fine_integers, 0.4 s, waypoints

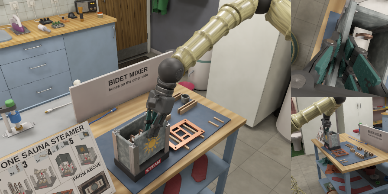R 646 138 201, 6 40 -92, 99 -13 1, 9. Camera 221 668 788, 54 -64 -54, -77 -64 -2
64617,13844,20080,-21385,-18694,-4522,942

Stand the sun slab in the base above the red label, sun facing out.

64583,13777,17445,-21388,-18709,-4535,0
